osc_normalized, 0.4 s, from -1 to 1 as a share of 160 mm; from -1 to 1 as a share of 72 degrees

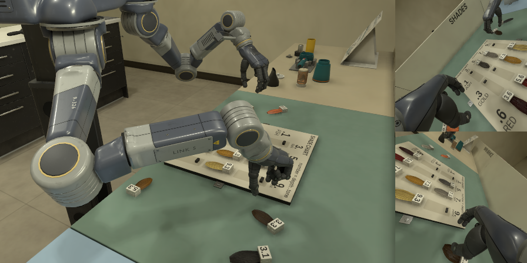R 504 -240 69, 1 0 -100, 63 77 1, 46, tips 15 16 124, 24 77 125, 7 78 125, -10 40 66, -22 39 59. L 471 200 154, 1 0 -100, -78 63 0, 46, tips 15 -16 124, 24 -77 125, 6 -77 126, -10 -41 66, -22 -39 59. Base. Camera 445 -825 524, -14 87 -48, 99 16 -2

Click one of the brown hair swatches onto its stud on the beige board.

[0.145, -0.375, -0.159, -0.005, 0.001, -0.081, 0.04, 0.000, 0.000, 0.000, 0.000, 0.000, 0.000, 0.000, 0.000, 0.000, 0.000, 0.000, 0.000, 0.000, 0.000, 0.000, 0.000, -0.002, 0.000, 0.000, 0.000, 0.000, 0.04, 0.000, 0.000, 0.000, 0.000, 0.000, 0.000, 0.000, 0.000, 0.000, 0.000, 0.000, 0.000, 0.000, 0.000, 0.000, 0.000, 0.000, 0.000]
